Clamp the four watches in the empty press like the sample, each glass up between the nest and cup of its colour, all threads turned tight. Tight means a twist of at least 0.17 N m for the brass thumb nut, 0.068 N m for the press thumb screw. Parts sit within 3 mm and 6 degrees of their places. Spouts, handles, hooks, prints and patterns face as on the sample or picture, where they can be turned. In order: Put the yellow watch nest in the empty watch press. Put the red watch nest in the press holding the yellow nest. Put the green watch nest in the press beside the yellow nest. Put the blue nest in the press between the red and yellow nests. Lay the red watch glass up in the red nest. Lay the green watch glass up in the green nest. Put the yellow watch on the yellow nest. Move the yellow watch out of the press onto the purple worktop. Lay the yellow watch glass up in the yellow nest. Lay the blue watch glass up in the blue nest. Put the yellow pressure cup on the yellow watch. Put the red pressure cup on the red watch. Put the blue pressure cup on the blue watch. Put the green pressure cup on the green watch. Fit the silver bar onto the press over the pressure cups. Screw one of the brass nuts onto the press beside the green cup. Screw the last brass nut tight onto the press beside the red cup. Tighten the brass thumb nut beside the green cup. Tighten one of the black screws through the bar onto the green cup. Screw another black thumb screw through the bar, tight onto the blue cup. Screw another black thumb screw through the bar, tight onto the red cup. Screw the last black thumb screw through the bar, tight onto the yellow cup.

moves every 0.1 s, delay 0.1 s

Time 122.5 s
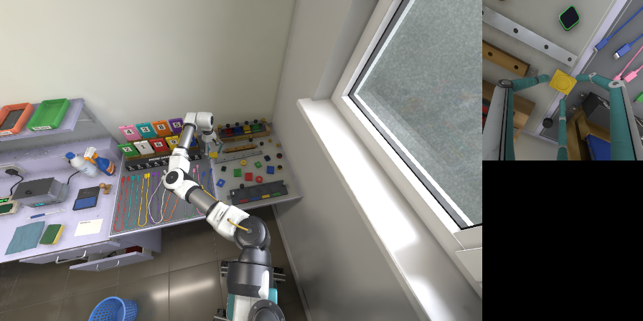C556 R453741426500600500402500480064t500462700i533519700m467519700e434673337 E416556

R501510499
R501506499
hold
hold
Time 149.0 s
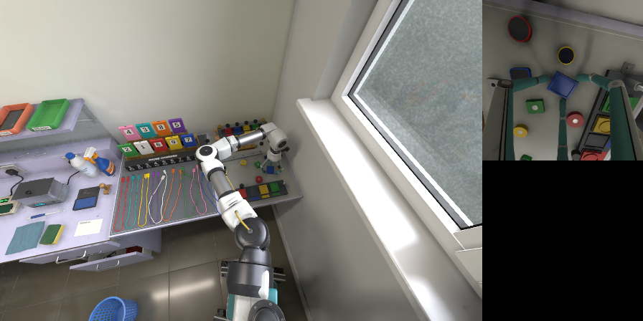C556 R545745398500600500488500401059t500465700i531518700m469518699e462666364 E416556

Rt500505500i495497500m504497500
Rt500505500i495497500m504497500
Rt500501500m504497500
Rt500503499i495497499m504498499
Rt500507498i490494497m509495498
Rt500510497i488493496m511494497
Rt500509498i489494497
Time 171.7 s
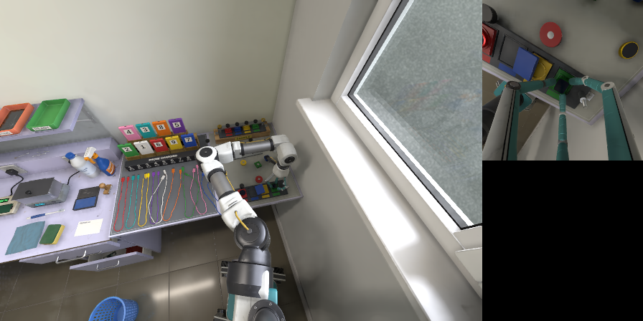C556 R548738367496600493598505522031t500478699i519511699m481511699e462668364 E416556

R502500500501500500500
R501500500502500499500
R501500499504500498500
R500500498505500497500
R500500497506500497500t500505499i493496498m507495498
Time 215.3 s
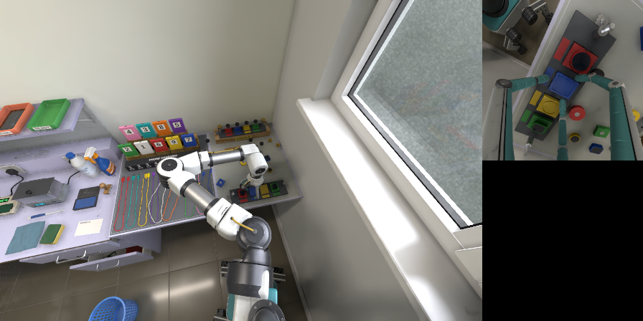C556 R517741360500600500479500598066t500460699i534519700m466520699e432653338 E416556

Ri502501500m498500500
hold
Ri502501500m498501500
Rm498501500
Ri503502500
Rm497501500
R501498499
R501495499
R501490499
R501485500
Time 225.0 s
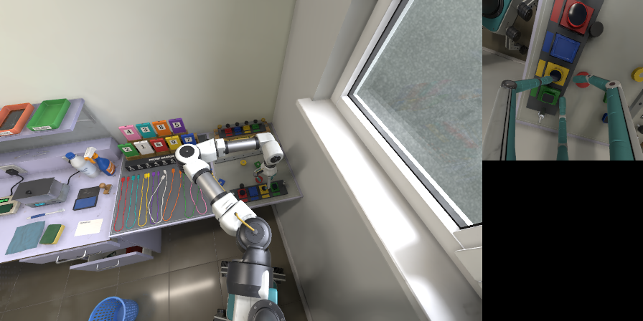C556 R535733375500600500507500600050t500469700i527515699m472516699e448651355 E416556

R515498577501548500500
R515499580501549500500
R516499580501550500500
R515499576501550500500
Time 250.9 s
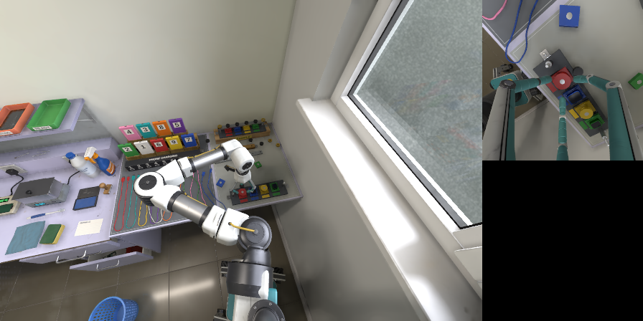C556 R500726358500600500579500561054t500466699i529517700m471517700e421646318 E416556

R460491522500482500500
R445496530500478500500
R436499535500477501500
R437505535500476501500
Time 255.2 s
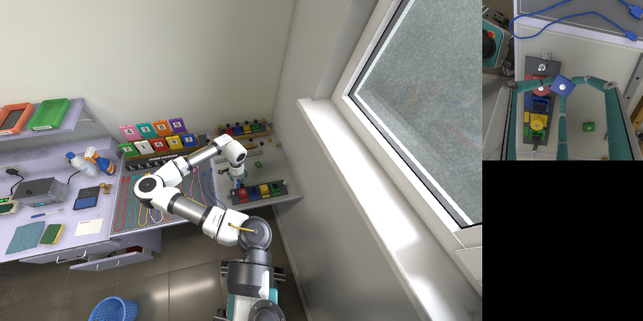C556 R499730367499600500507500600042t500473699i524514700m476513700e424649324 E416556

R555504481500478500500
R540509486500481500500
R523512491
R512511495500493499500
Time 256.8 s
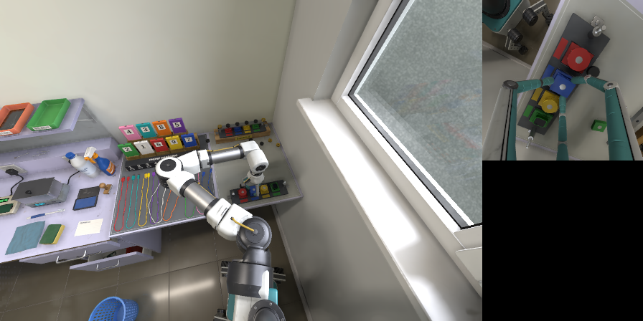C556 R517737360500600500480500598042t500473699i524514699m476514700e432652338 E416556

Rt500504499i493497498m508497498
R500501499t500501500i498499500m503499500
Rt500499500i501500500m499500500
Rt500498500i501501500m499500500
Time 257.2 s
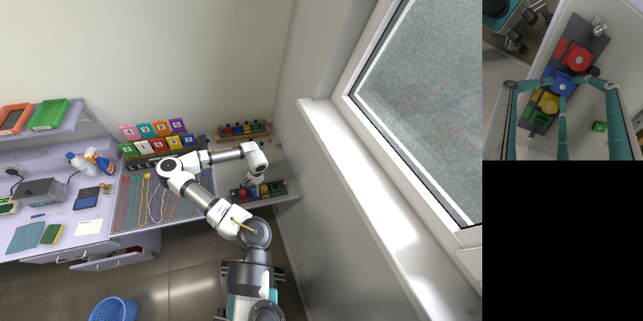C556 R517737361500600500480500598044t500472699i525514700m475514700e432652338 E416556

Rt500498500i501501500m498501500
R501499499t500498500i502501500
Rt500499500
Rm498501500
Rt500499500
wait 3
R501494499
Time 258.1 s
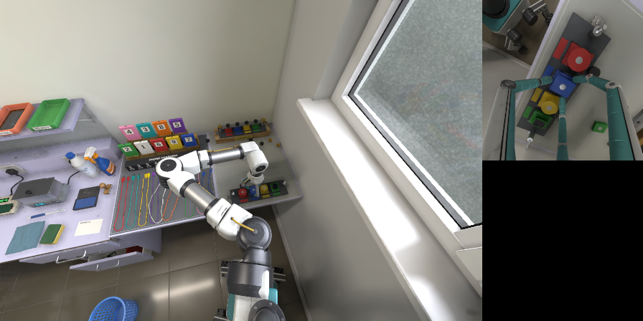C556 R517737361500600500480500598050t500469699i527515699m472516700e432652338 E416556

R501488499
R501481500
R502478502
R504481513500497500500
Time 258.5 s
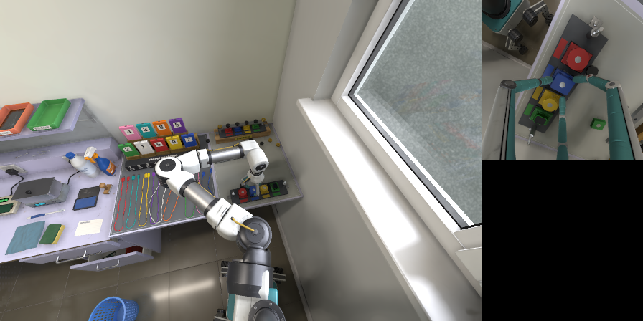C556 R517733361500600500480500598050t500469699i527515699m472516700e432650337 E416556

R506488527500494501500
R510494547500491500500
R514498563500489500500
R516499575500488500500
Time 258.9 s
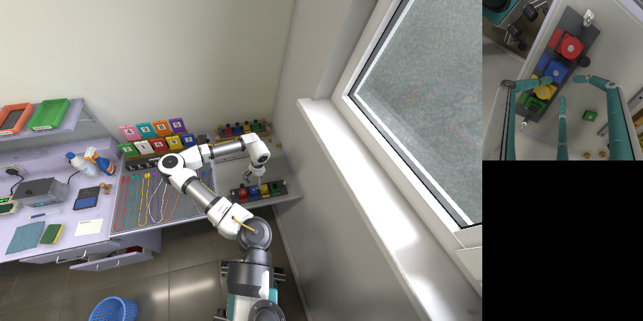C556 R520730373500600500472500596050t500469699i527515699m472516700e436649343 E416556

R517499580500488500500
R517499579501488500500
R516501573501488500500
R513508557501490500500
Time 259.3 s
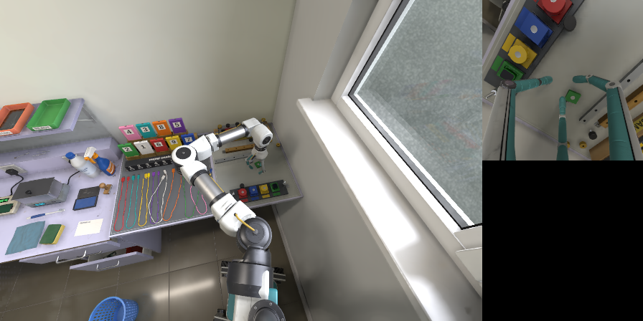C556 R524731397500600499460501592050t500469699i527515699m472516700e447651354 E416556

R509516540501492500500
R505519522
R502516509502497500500
R501510502
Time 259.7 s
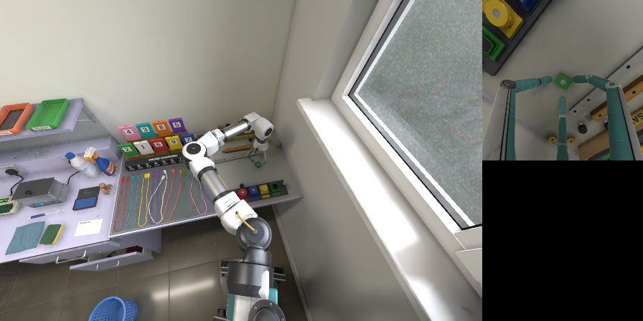C556 R526736407500600499454501589050t500469699i527515699m472516700e452653358 E416556

R501504499
hold
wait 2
R501504499
R501510499
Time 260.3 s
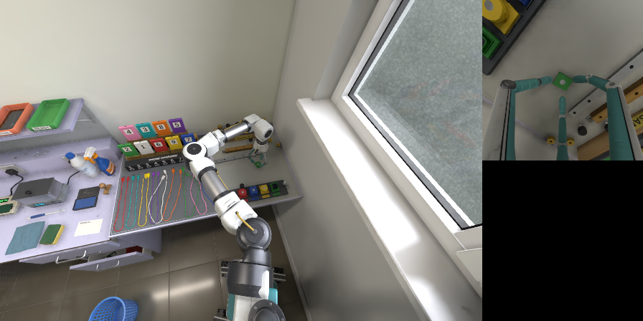C556 R526737408500600500453500588050t500469699i527515699m472516700e452654358 E416556

R501515499
R501516499
R501514499
R500510499
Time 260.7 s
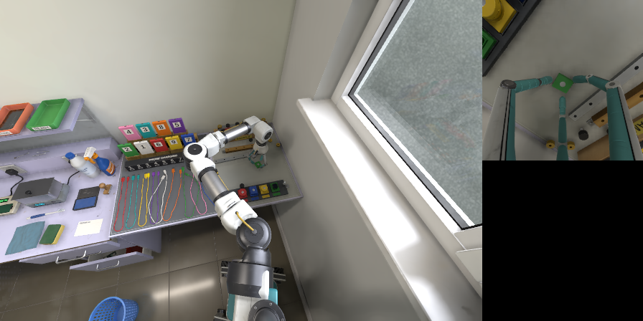C556 R526742408500600500453500588050t500469699i527515699m472516700e453655358 E416556

R501506499
hold
hold
Rt500502500i498499500m503498499
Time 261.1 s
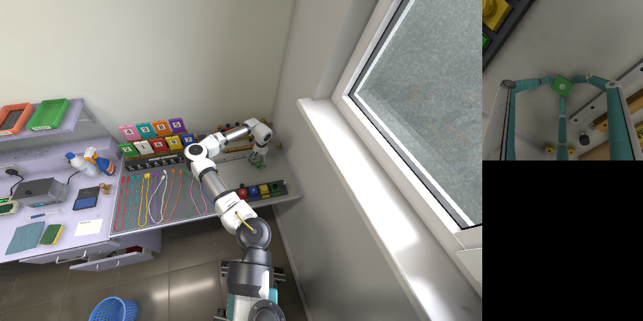C556 R526744408500600500453500588050t500469699i527515699m472516700e453656358 E416556

Rt500504500i496498500m505497499
Ri496498500
Rt500504500i496498500m504498500
Rt500504500i496498500m504498500
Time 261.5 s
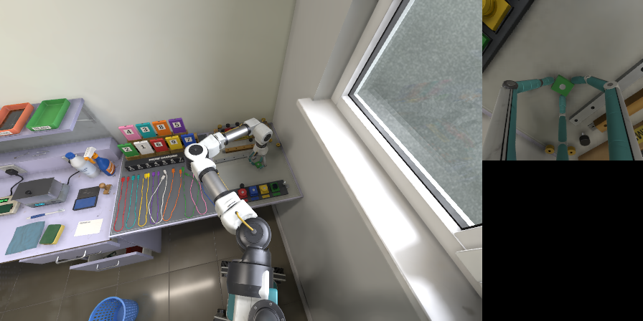C556 R527744408500600500453500588040t500474699i523513700m477513699e453656358 E416556

Ri496498500
Rt500501500i498499499m502499499
Rt500504499i492496498m507496498
Rt500506498i490495497m509495497
hold
Rm510496498
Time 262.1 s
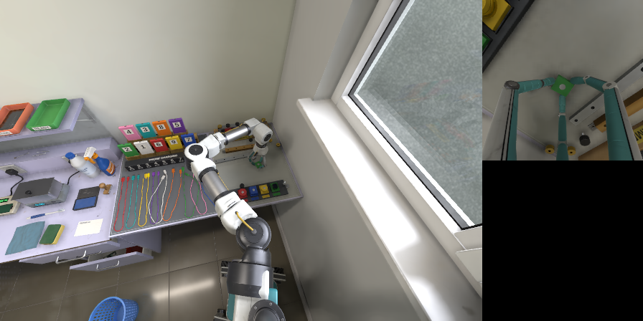C556 R527744408500600500453500588037t500476699i522513699m478512699e453656358 E416556

Rt500505499i491495497
hold
hold
R502494496500501500500
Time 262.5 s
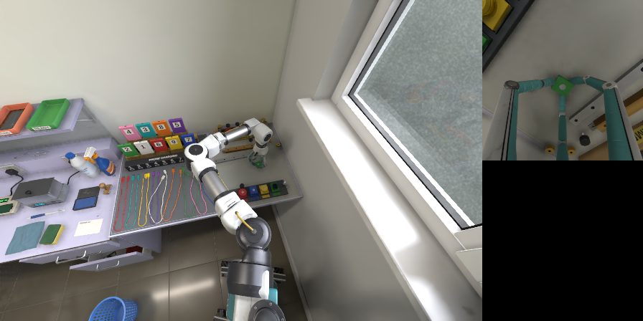C556 R527744408500600500453500588037t500476699i522512699m478512699e453656358 E416556

R504488492500502500500
R510476481500504500500
R517466468500506500500
R524467454500508501500
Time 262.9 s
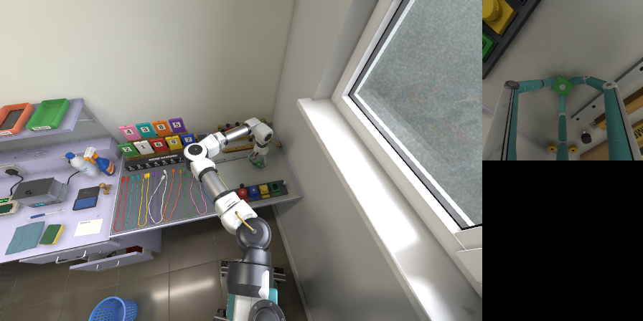C556 R528740405500600500455500589037t500476699i522512699m478512699e452654357 E416556

R530474443500510501500
R534485436500510501500
R536493434499510500500
R534497435499510500500
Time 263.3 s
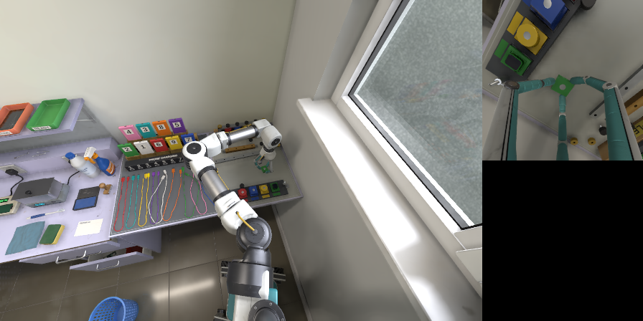C556 R537733388499600501465499593037t500476699i522512699m478512699e454652359 E416556

R532499440499510500500
R525501452499509500500
R518503465499507500500
R510505479
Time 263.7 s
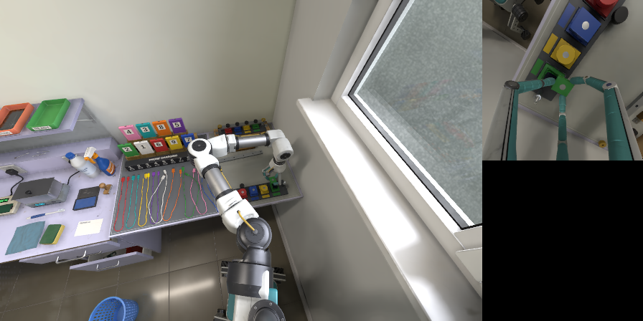C556 R546733371499600500474499597037t500476699i522512699m478512699e459652362 E416556

R506505489
hold
Ri490496498
hold
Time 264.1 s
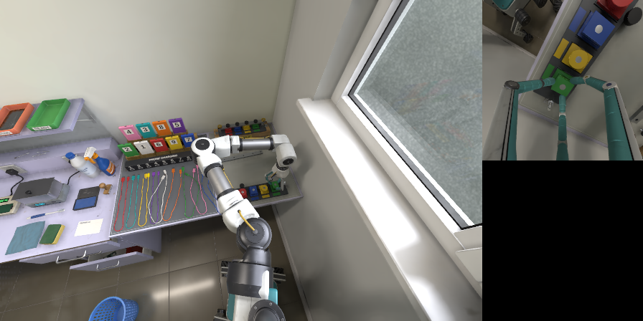C556 R548735367499600500477500597037t500476699i522512699m478512699e460652363 E416556

hold
R501501499500501500500
R500504499
R500505499
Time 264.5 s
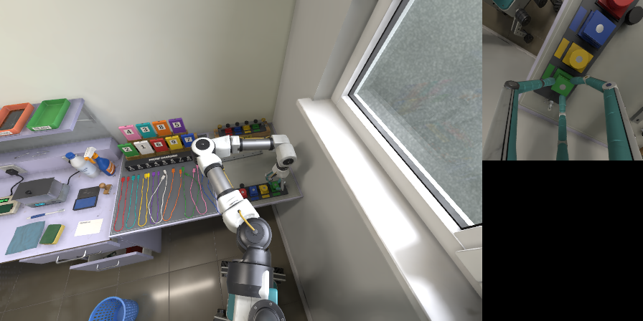C556 R548735367500600500477500597037t500476699i522513700m478512699e460653363 E416556

R500504499
R501503499
R501502499
R501502499
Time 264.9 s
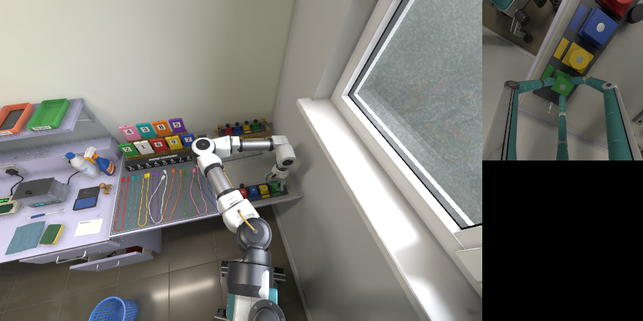C556 R548737367500600500478500597037t500476699i522513700m478512699e460653363 E416556

Rt500504499i493497498m508497498
Rt500501500i498499500m503499500
R501500499t500499500i501500500m499500500
Rt500499500i501501500m499501500
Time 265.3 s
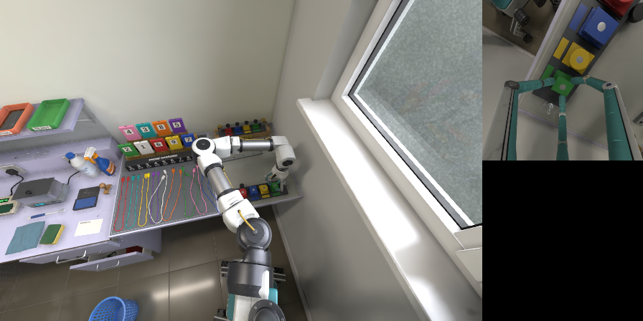C556 R548737367500600500478500597038t500475699i522513700m478512700e460653363 E416556

Rt500498500i501501500m498501500
Ri501501500
hold
Ri501501500m499501500
Rt500499500
hold
Rt500499501
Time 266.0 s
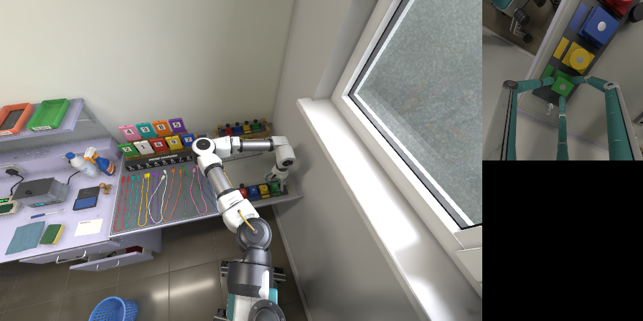C556 R548737367500600500478500597044t500472700i525514700m475514700e460653363 E416556

Rt500499501
hold
R501498499
R501493499
R500488499
R499482500
R497479502t500498500i502501500m498501500
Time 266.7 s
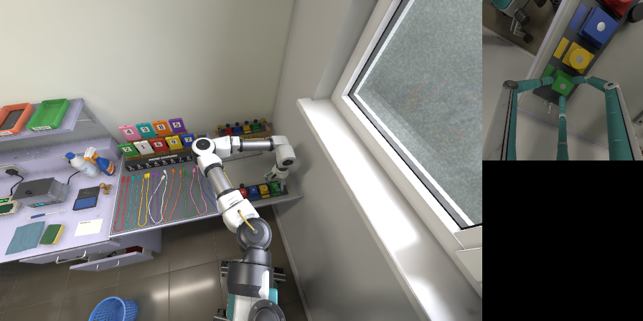C556 R548735367500600500478500597044t500471700i525514700m475514700e460652363 E416556

R490483511
R480489522
R466495537500499500500
R454498549
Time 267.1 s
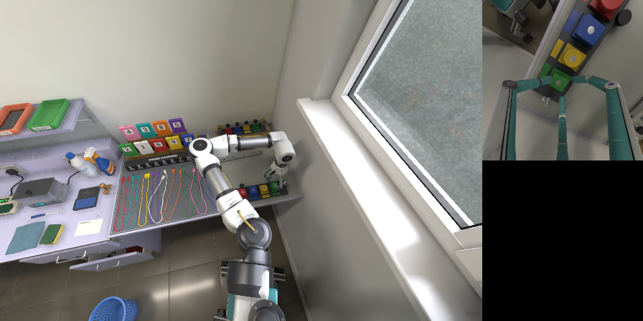C556 R544731372500600500478500597048t500470700i526515700m474515700e455652360 E416556

R446498558499499499500
R442498562
R441498563499499500500
R440499563
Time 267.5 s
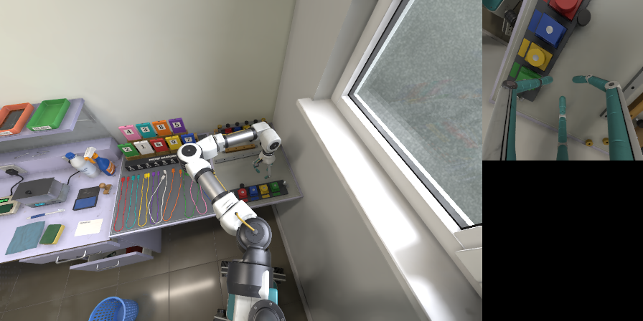C556 R528731389501600498477502597048t500470700i526515700m473515700e446652353 E416556

R440499563500499501500
R440499563500499500500
R443499560500498500500
R447501555e506502506
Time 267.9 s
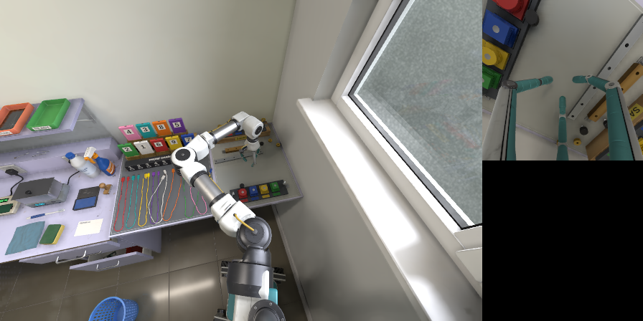C556 R509731409501600497476503597048t500470700i526515700m473515700e443653350 E416556

R459508543
R471516531
R484518517
R493516508
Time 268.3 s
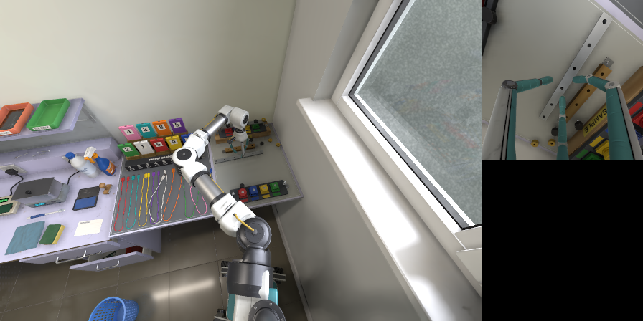C556 R496734423501600496474504597048t500470700i526515700m473515700e445654351 E416556

R498510502
hold
hold
hold
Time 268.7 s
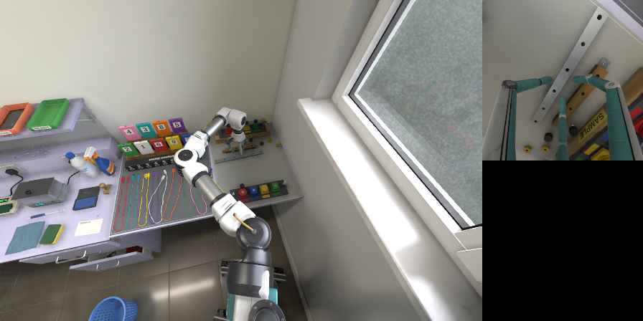C556 R495738424501600497475503597048t500470700i526515700m473515700e445655351 E416556

hold
R501504498
R501510498
R501515498
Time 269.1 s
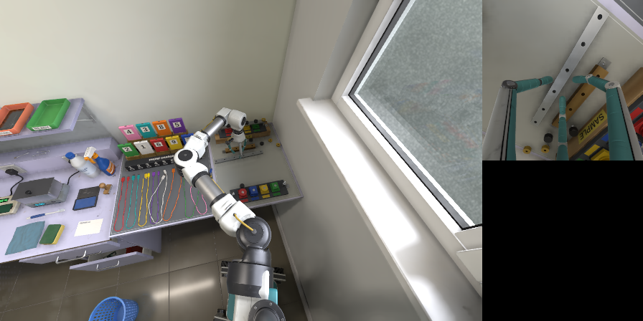C556 R495739424501600497475503597048t500470700i526515700m473515700e445656351 E416556

R501516499
R501513499
R501510499
hold
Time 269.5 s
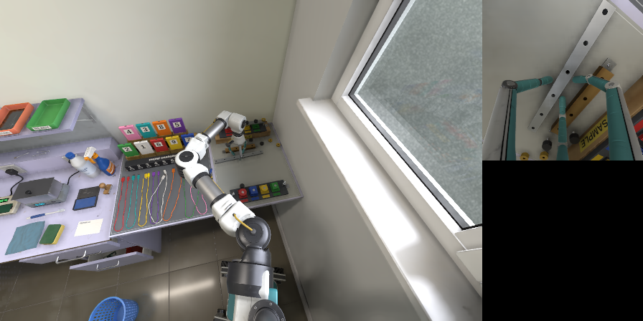C556 R495744424501600497475503597048t500470700i526515700m473515700e445659351 E416556

hold
hold
Rt500506500i495497500m505498500
R501500499499500500500
Rt500506500m505498500
